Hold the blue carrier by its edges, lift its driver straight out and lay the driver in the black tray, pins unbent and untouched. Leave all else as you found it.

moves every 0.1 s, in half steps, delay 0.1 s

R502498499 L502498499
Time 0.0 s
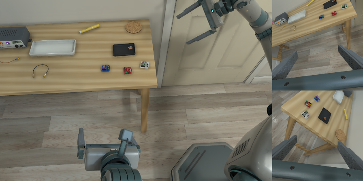C559 R552680444427568504468461586128e664690451 L469657308471568567594532509128e473676212

R492498496499502498500 L501498512502500499500
R480498492498504497500 L499500530503502498500
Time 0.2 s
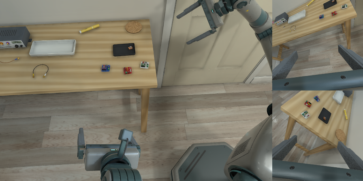C559 R552680444427568504468461587128e664690451 L469657309471568567594532509128e472676212

R461500486497506495500 L494502555504504495500
R443500481495510493494 L491506577505504494495
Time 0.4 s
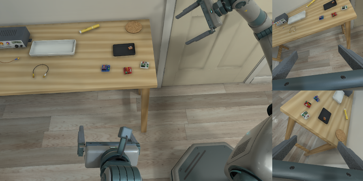C559 R550680444427569504469462587128e662690451 L469657311472568568595531509128e472676214

R428500477494512492500 L489512596506504491500
R417502472493514490490 L488518608509504491492
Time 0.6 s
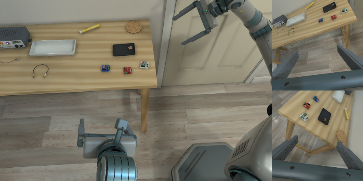C559 R543680441430571505471465589122e652688452 L467658321475567569596528508123e468678222

R413502470490514490500 L488524616509506491500
R411504470490514490490 L487528618509506491492
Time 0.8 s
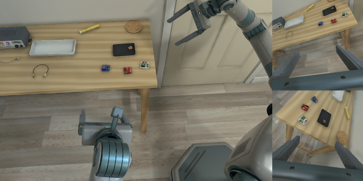C559 R537680440432573506473467591112e647688452 L466660328477567571596526507115e467679226

R411504470492514489500 L487532618509506491500
R411506470493516490490 L486536617509506491493
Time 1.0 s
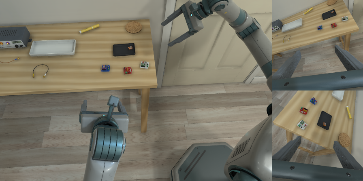C559 R527681437435576507477472593102e633685451 L465663341481566573597522505107e465683238

R411506470493516490500 L486540617509506491500
R411508470493516490490 L487544614509506491492
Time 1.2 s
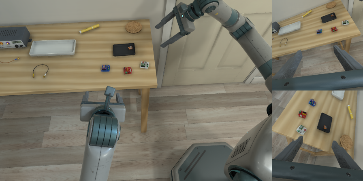C559 R521681435437578508479474594092e628684450 L464666348484565574598520504100e464684241

R411508470493514490500 L487546614509504491500
R411510470493514490491 L487548611509504491492
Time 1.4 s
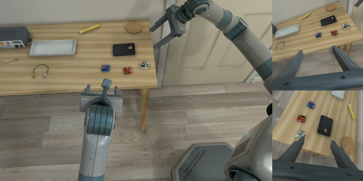C559 R511683431441580509484478596082e614681446 L462671361488563576599516502092e464689252

R411510470491514491500 L486552610509504491500
R412512471491516491490 L488554608510506490492
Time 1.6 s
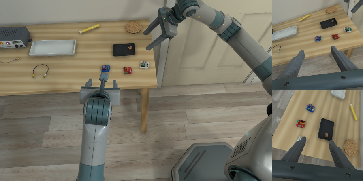C559 R503684429444583509487481597073e606679443 L461675371491562578599513501084e464693258

R412512471491516491500 L488558608510506490500
R412514471492516489490 L488558606510506490492
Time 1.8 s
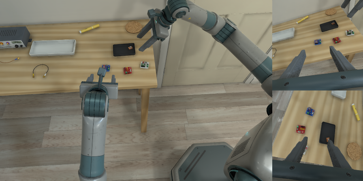C559 R497685427447584509490483598063e602678441 L460679378493561579599511500076e464695261

R412516471492518489500 L490562605510504490500
R413518470491518487497 L490566602510504490500
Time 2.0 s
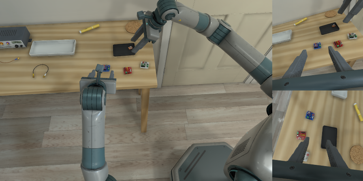C559 R489686425450586509494486599053e594675436 L459684387497559581600508498068e466699267

R419520471489518488500 L492568593510506490500
R427518475490518490500 L492564583510506490500
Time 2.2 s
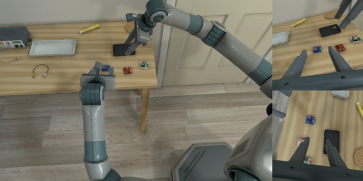C559 R482688422455589509499489599050e586673431 L458690396500557582600504497068e467703273

R439520482493514493500 L495558567509504491500
R451516485497510495500 L498548553505502497497
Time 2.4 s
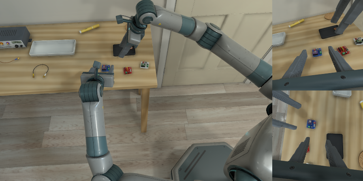C559 R474690419459591508505493600050e576669422 L457697405504554584600501495068e470708279

R466514490 L500538534502500499497
R477510492 L502526523500500500497
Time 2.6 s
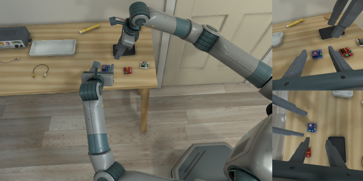C559 R470692418461592508507494600050e573668419 L456701408505553585600500494065e471710281

R488506496 L502516513
hold
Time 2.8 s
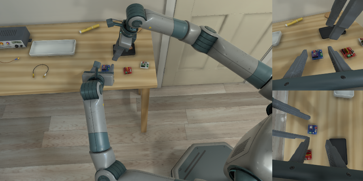C559 R469693418461592509507494600050e572668418 L456703409505553584600500494065e471711282

hold
hold
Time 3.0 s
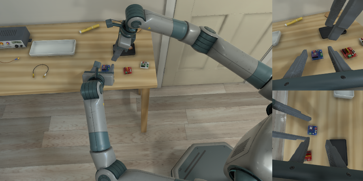C559 R468693418461591509507493600050e572668417 L456704410505553584600500494065e472711282

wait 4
R504498499 L504496499
R506496498 L504494499
hold
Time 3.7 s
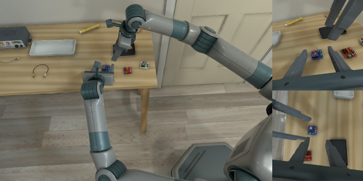C559 R468693418460591509507493600050e572668417 L457704410505553585600500494065e472711282

hold
hold
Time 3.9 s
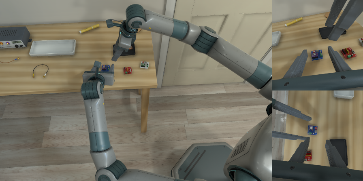C559 R469693418460591509507493600050e572668418 L457703410505553585600500494065e472711282

L503498500501500502497
L502506506501498502500
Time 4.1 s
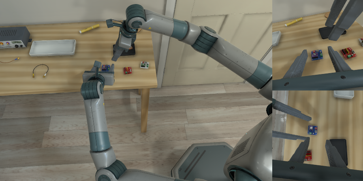C559 R469693418460591509507493600050e572668418 L457703410505553585600500494062e472711282

L499514513500496500494
L497526519500496500500
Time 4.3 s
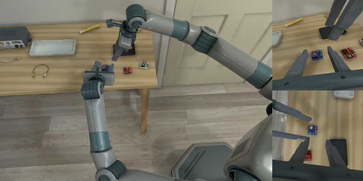C559 R469693418460591509507493600050e572668418 L456704411504553585600500495056e472712283

L495532521500496500496
L497534517
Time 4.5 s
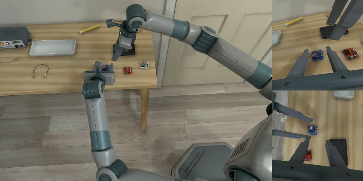C559 R469693418460591509507493600050e572668418 L456707413503553585600500496052e473713284

L500530510
L501520504
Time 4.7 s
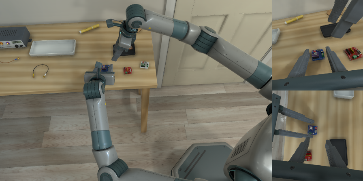C559 R469693418460591509507493600050e572668418 L455710414503553585600500497052e473714284

L503512500
L503504500
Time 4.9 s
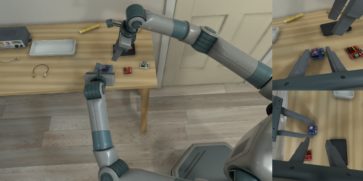C559 R469693418460591509507493600050e572668418 L455711414503553585600500497052e473715284

hold
hold
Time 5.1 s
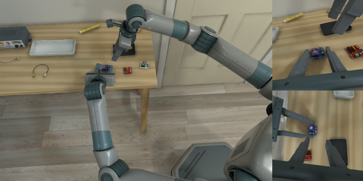C559 R469693418460591509507493600050e572668418 L455712414503553585600500497052e474715284

L502498499500498500494
hold
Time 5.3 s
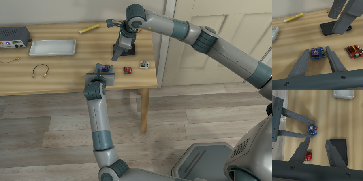C559 R469693418460591509507493600050e572668418 L455712414502553585600500497046e474715284

hold
L503498500
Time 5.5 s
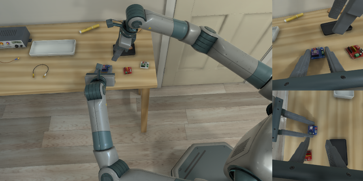C559 R469693418460591509507493600050e572668418 L455712414502553585600500498046e474715284

L503498500500500500486
hold
